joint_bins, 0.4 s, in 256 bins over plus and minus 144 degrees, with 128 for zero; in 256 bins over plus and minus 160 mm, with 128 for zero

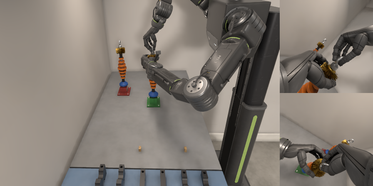R joints 135 20 -128 126 90 -61 112, 418 -61 344, -20 5 -98, 95 -25 -21, 4, tips 11 29 104, 18 45 105, 4 46 104, -11 48 102, -23 43 92. L joints 44 40 -72 109 134 -15 6, 417 -64 297, -43 -90 -9, -90 43 -1, 49, tips 12 -8 104, 17 -70 106, 3 -70 105, -10 -69 102, -24 -67 92. Torso joints 839. Base. Camera 412 975 663, 7 -87 -49, -100 -5 -4

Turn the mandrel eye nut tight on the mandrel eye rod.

128 135 130 130 127 134 102 45 128 123 128 128 134 128 128 133 128 128 132 128 128 133 128 128 128 128 128 128 128 128 108 128 128 128 128 128 128 128 128 128 128 128 128 128 128 128 128 128 128 128
